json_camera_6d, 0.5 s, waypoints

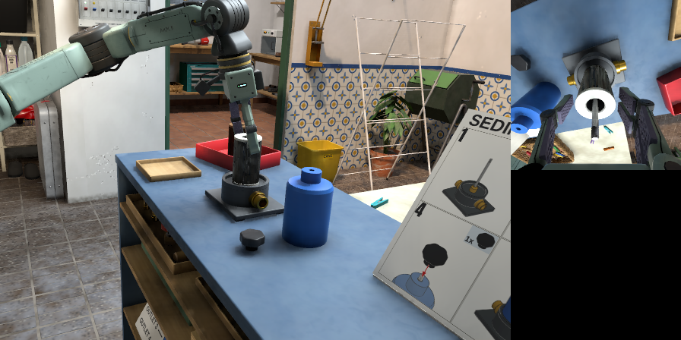R -12 -61 907, 18 92 36, -21 -32 92, 74. Base. Camera 371, 7 -95 -32
{"arm": {"position": [-0.012, -0.061, 0.907], "rotation": [-0.962, 0.238, -0.135, -0.209, -0.321, 0.924], "gripper": 0.074}, "base": [0.000, 0.000, 0.000]}

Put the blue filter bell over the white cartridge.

{"arm": {"position": [-0.003, -0.138, 0.865], "rotation": [-0.965, 0.233, -0.118, -0.191, -0.319, 0.928], "gripper": 0.108}, "base": [0.000, 0.000, 0.000]}
